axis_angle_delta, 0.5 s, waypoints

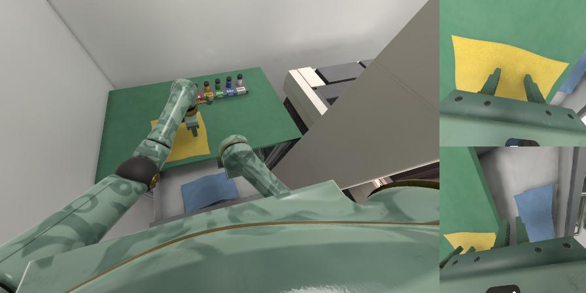R 327 -96 817, 24 0 -97, -97 0 -24, 14. L 532 3 808, 0 0 -100, -100 -1 0, 50. Base. Camera 131 -16 1351, 46 -12 -88, -24 -97 0

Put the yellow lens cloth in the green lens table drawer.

right position: 0.0 0.0 0.0
left position: -0.1 17.2 1.0; rotation: -0.13 0.43 0.89 0.5
base: 0.0 0.0 0.0
